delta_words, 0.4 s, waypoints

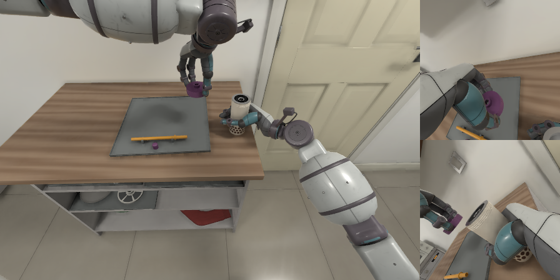R 51 427 519, -98 20 -1, 0 4 100, 0, tips 21 43 150, 29 67 151, 6 57 148. L -40 316 557, 0 100 2, 62 1 -78, 61, tips 21 -17 153, 30 -98 155, 6 -99 154. Camera 484, 0 72 69, 100 0 0

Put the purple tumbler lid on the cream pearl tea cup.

R down 1 tipaway 0t505527490i500487496m500500500 L right 95 up 10 near 22 ccw 14 close 15t502475497i499516498m501509498
